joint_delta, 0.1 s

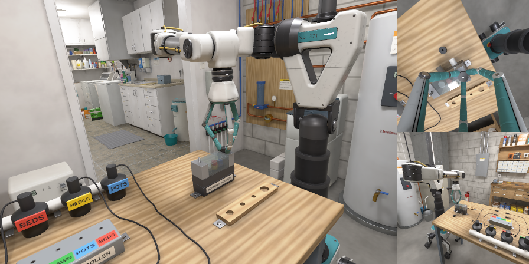R joints 98 50 -101 123 -90 83 138, 371 -133 106, 0 0 -100, -42 91 0, 20, tips 0 -15 197, 15 6 198, -14 10 199. Torso joints 389. Base. Camera 858 274 365, -65 -70 -30, -71 70 -7

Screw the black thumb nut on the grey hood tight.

R501496500497501504521516t500525491i454495479m534466477 B500500500
